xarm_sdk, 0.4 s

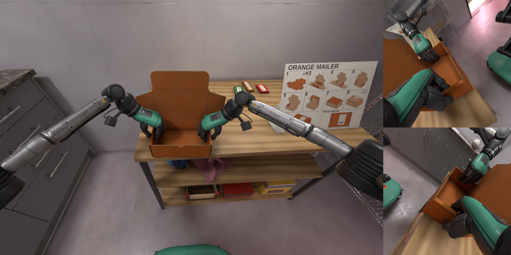R 528 -109 810, 0 2 -100, 4 100 2, 3, tips 15 38 123, 19 56 124, 4 57 124, -12 58 120, -28 56 109. L 533 112 834, -1 2 -100, 4 100 2, 5, tips 15 -33 125, 21 -52 126, 4 -54 125, -13 -54 122, -28 -53 109. Base. Head -4 38. Camera 145 -6 1285, 69 -5 -72, -7 -100 1
right.set_servo_cartesian([527.8, -108.7, 809.6, 178.6, -0.1, 178.0])
right.set_gripper_position(30)
right.move_thumb(14.7, 37.9, 123.0)
right.move_index(18.9, 56.1, 124.4)
right.move_middle(4.2, 56.6, 123.8)
right.move_ring(-12.3, 57.8, 120.1)
right.move_little(-27.7, 56.4, 108.8)
left.set_servo_cartesian([532.9, 112.5, 834.0, 178.6, -0.6, 178.0])
left.set_gripper_position(43)
left.move_thumb(15.0, -33.1, 124.6)
left.move_index(21.0, -52.2, 126.1)
left.move_middle(3.5, -53.7, 124.8)
left.move_ring(-13.0, -53.7, 121.8)
left.move_little(-27.8, -53.2, 109.3)
base.move(0.0, 0.0, 0.0)
head.move(-4.0, 38.0)

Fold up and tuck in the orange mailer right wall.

right.set_servo_cartesian([574.7, -78.2, 807.2, 178.5, -0.3, 179.5])
right.set_gripper_position(0)
right.move_thumb(19.3, 69.6, 106.6)
right.move_index(19.6, 39.9, 118.0)
right.move_middle(4.2, 50.0, 121.0)
right.move_ring(-12.3, 57.3, 119.9)
right.move_little(-27.0, 55.9, 109.2)
left.set_servo_cartesian([573.9, 142.5, 833.1, 178.5, -0.6, 180.0])
left.set_gripper_position(0)
left.move_thumb(16.0, -52.1, 118.6)
left.move_index(20.0, -40.8, 121.6)
left.move_middle(3.9, -50.2, 123.1)
left.move_ring(-12.6, -51.2, 120.9)
left.move_little(-27.8, -52.2, 109.3)
base.move(-0.1, -0.1, 0.0)
